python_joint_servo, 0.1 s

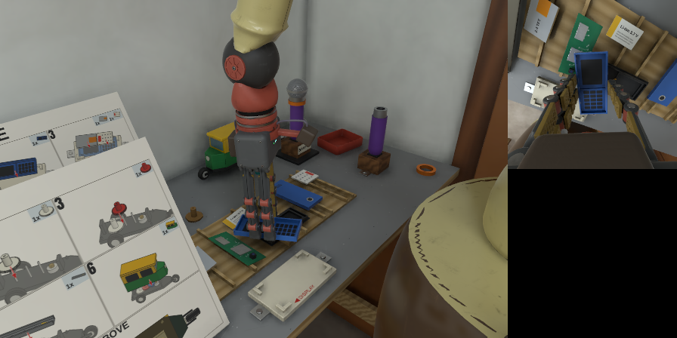R joints -18 12 35 114 -3 22 -18, 410 120 72, -6 -4 -100, 62 -79 -1, 51. Torso joints 257. Camera -45 452 492, 72 -49 -49, -58 -82 -3
arm.servo_j([-0.316, 0.213, 0.610, 1.992, -0.047, 0.387, -0.306])
arm.gripper.move(0.051)
torso.move(0.257)

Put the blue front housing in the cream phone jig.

arm.servo_j([-0.359, 0.179, 0.624, 2.048, -0.046, 0.366, -0.640])
arm.gripper.move(0.045)
